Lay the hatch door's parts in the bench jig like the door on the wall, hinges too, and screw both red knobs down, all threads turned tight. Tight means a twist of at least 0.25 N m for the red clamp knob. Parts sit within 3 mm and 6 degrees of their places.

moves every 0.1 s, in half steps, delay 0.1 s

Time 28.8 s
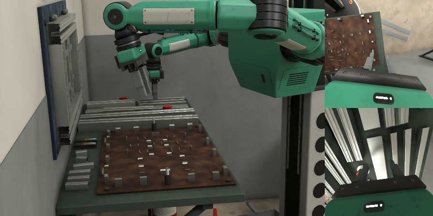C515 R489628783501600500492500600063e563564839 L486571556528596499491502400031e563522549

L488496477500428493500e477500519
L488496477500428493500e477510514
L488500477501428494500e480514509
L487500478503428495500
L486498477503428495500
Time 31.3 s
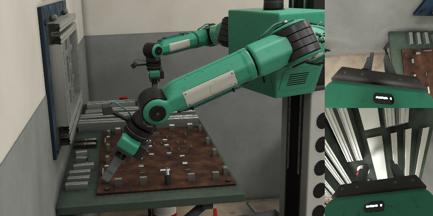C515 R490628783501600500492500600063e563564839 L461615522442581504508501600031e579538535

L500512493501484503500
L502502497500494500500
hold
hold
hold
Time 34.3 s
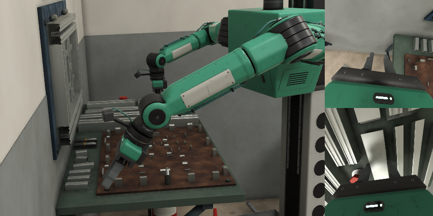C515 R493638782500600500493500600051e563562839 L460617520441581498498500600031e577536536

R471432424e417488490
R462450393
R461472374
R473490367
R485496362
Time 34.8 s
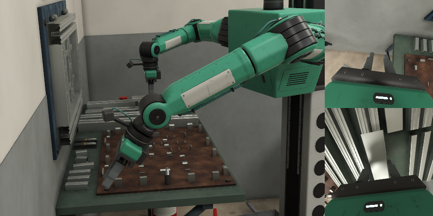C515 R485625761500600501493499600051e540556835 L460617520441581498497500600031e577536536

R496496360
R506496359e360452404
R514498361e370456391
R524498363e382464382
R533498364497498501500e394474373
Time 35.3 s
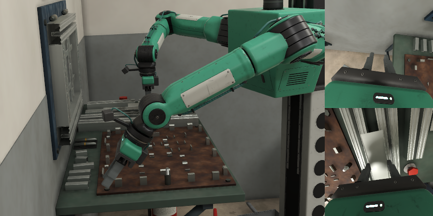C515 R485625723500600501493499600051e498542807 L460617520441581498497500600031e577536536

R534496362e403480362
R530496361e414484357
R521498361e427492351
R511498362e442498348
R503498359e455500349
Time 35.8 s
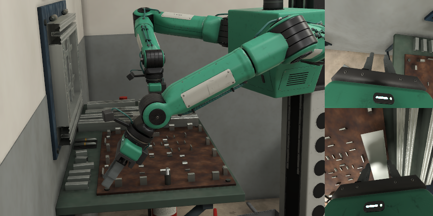C515 R491624691500600501493499600051e480539778 L460617520441581498497500600031e577535536

R500498360
R499498362
R498496361
R497498358500498500500e498510363
R496498360e509512361
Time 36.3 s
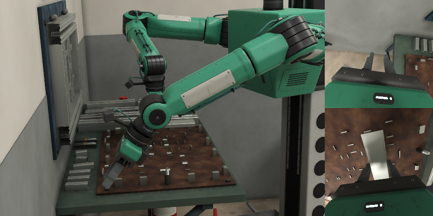C515 R491625651500600501492499600051e473540733 L461617520441581499497500600031e577535536

R498496361e517516370
R496498362497500501500e525524377
R495500361e534528378
R496508367e543532379
R497530384e547546388
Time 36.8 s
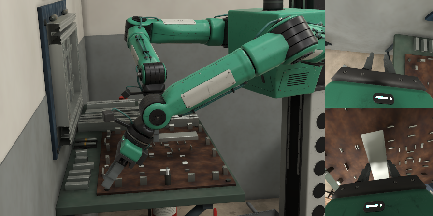C515 R491625618500600502492498600051e478544706 L461617520441581499497500600031e577535536

R497550405e547554407 Le492508502
R494554436e539550432
R494542464
R495520485
hold
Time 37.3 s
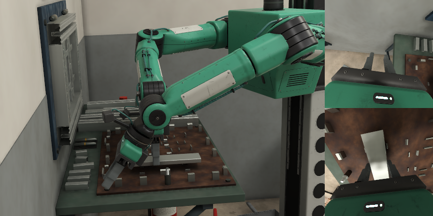C515 R491637595500600501492499600051e489555684 L460617520441581499497500600031e577535536

hold
hold
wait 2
R500498504
R499498506
hold
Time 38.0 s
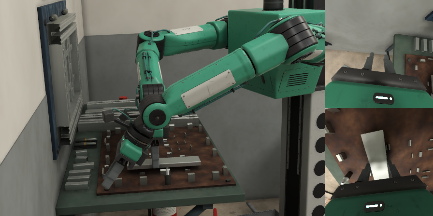C515 R490637595499600501492499600051e489555684 L461617520441581499497500600031e577535536

hold
hold
R502498504498498499500
R502502504
R502506504499500497500
R503508502499500497500
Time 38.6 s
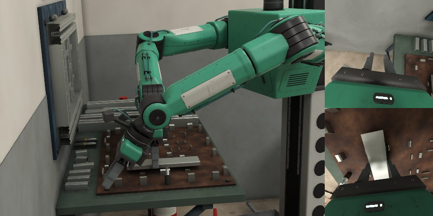C515 R490637596500600500491500600051e489556685 L461617520441581499497500600031e577535536

R503508502
R502508504
R502506504
hold
hold
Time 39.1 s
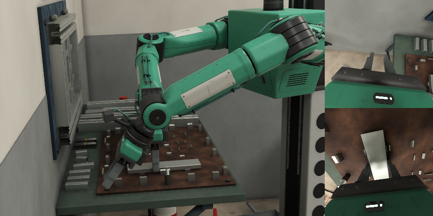C515 R491640595501600500491500600051e489558685 L461617520441581499497500600031e577535536

hold
R500498504500498500510
R500498504500498500506
R501496503
R502482501500500500500
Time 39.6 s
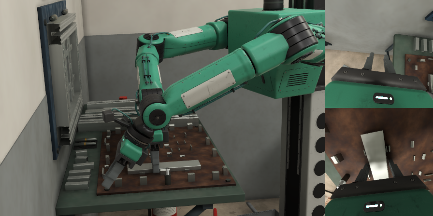C515 R490641596501600500491500600057e489558685 L461617520441581499497500600031e577535536

R501462505
R496450530
R489448561e467460555
R480444591e458450582
R474440608500502500504
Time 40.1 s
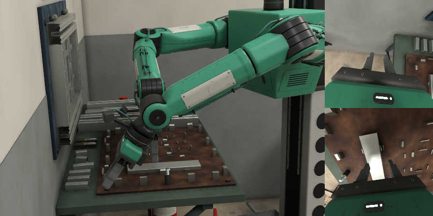C515 R489632601500600500491500600057e485552691 L461617520441581499498500600031e577535536

R473450619
R472462623500502500506e465470617
R474480629e473478615
R472492632501500498504e480486619
R472500632e488492621
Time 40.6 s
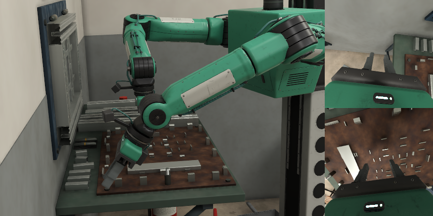C515 R481621634500600499492501600068e473540727 L461617520441581499498500600031e577535536

R470500631503502499500
R470500631
R470498631
R473500631e518502621
R473500631500502500500e527498621
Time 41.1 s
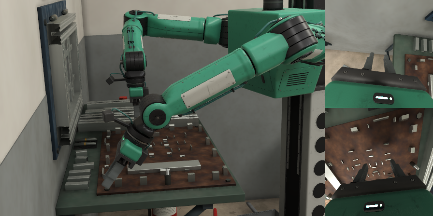C515 R474621664500600500493500600068e474540754 L461617520441581499498500600031e577535536

R471498630e535500617
R471498630e542502612
R471498630
R472498628
R472498628
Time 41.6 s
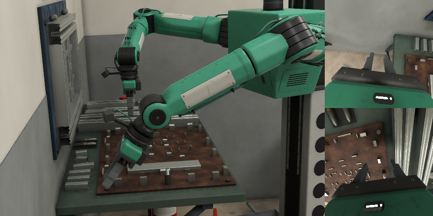C515 R466621697500600500494500600068e484540785 L461617520441581499498500600031e577536536

R472500628e561510588
R472500628502502501500e564510580
R472498628e567512575
R472498628
R470498627501502498500
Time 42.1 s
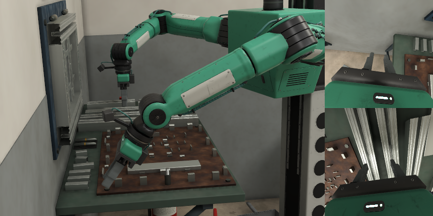C515 R458621730500600500494500600068e501544810 L461617520441581499498500600031e577535536

R474498617
R478500603
R484506577
R491510550
R496508526
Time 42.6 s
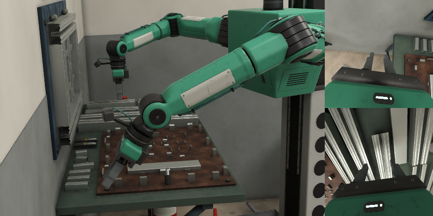C515 R451622760501600500495500600068e517549823 L461617520441581498497500600031e577536536

hold
hold
hold
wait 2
R502498497
R503498495
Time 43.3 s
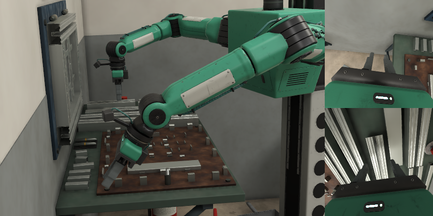C515 R450623762501600500495500600068e517549824 L460617520441581498498500600031e577535536

hold
hold
hold
R511518502
R518542501499500502500
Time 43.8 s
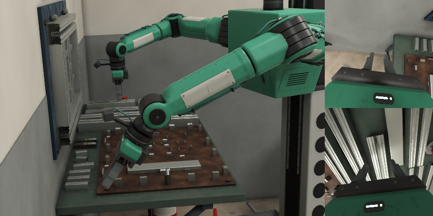C515 R451623761501600500495500600068e517549823 L460617520441581498497500600031e577535536

R518556501
R514556499
R510550499e486500489
R505538499e486498489
R503520499e489498491
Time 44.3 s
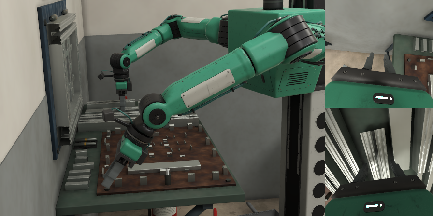C515 R454638761501600500495500600068e516550823 L460617520441581498497500600031e577535536

hold
R502496501
hold
R502498501500502500478
hold
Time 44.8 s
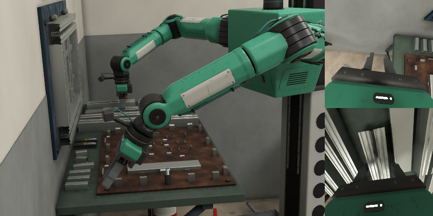C515 R454639761500600500495501600066e516551823 L460617520441581498498500600031e577535536

hold
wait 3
R503478499
R502456497
R505432480
R511422458
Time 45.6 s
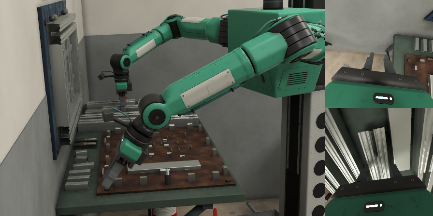C515 R454634761500600500496500600056e517550824 L460617520441581498498500600031e577535536

R520428421500498500500
R524448391e441474455
R528470372e423470437
R528486368e418476427
R531496367e417480417
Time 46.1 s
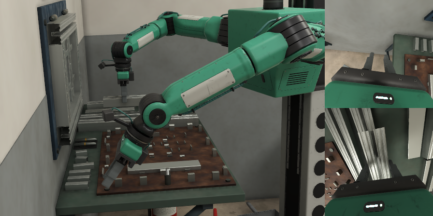C515 R458621740500600500495500600056e508545816 L460617520441581498497500600031e577535536

R531498367e418480408
R531496367500498500500e419482395
R530496364e423488388
R530496364e430490383
R529498366e438494381
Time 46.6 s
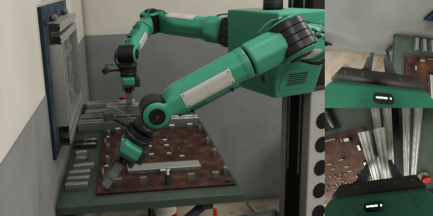C515 R466621706500600501495499600056e487541792 L460617520441581498497500600031e577535536

R530496369497498501500e448492373
R530496369e456496371
R528496368e465500369
R528496368500498500500e472508364
R529496366e482506363
